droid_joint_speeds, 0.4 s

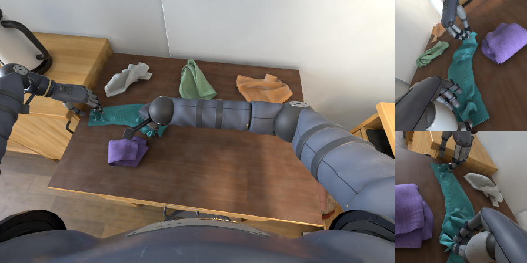R joints 55 3 -89 86 29 -64 51, 454 158 850, -3 -3 -100, 77 63 -5, 0, tips 15 37 125, 21 52 126, 5 51 125, -13 47 122, -28 49 109. L joints 33 46 -22 58 88 -85 -91, 520 412 848, 0 -2 -100, -19 98 -2, 43, tips 15 -24 124, 21 -96 125, 4 -70 125, -13 -70 121, -28 -72 109. Torso joints 765. Base. Head 0 62. Camera 115 0 1457, 47 0 -88, 0 -100 0

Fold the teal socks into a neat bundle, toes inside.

[0.13, -0.16, 0.07, -0.26, 0.32, -0.05, -0.25, 1.00, 0.000, 0.000, 0.000, 0.000, 0.000, 0.000, 0.000, 0.000, 0.000, 0.000, 0.000, 0.000, 0.000, 0.000, 0.000, 0.00, 0.00, 0.00, 0.00, 0.00, 0.00, 0.00, 0.55, 0.000, 0.000, 0.000, 0.000, 0.000, 0.000, 0.000, 0.000, 0.000, 0.000, 0.000, 0.000, 0.000, 0.000, 0.000, 0.000, 0.000, 0.000, 0.000, 0.00, 0.00]
